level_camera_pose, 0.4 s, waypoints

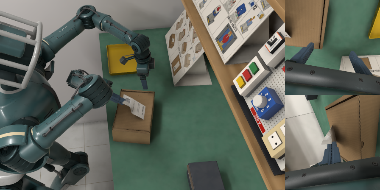R -83 979 906, 86 51 -10, -50 86 7, 0. L 21 986 1056, 13 99 11, 12 -13 98, 96. Base. Camera 1946, 0 72 69, 100 0 0
R479745477586551490450586507000 L505747514513599511512487598096 B500500500

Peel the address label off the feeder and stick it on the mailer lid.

R476754477 L505746514
